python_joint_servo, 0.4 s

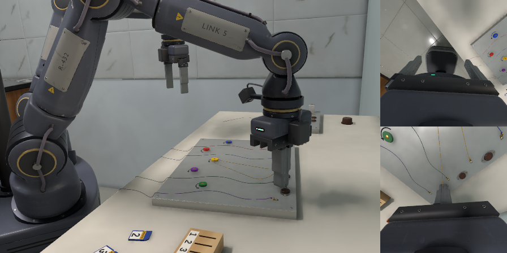R joints 4 27 -33 78 -3 68 -137, 460 -472 836, 0 0 -100, 97 25 0, 0. L joints -41 32 -7 75 -13 84 37, 446 -1 951, 0 0 -100, 0 -100 0, 110. Torso joints 347. Camera 109 -913 1096, 36 89 -27, 92 -39 -6
right.servo_j([0.077, 0.469, -0.575, 1.357, -0.046, 1.183, -2.391])
right.gripper.move(0.000)
left.servo_j([-0.714, 0.566, -0.121, 1.316, -0.223, 1.470, 0.651])
left.gripper.move(0.110)
torso.move(0.347)

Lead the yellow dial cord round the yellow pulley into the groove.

right.gripper.move(0.021)
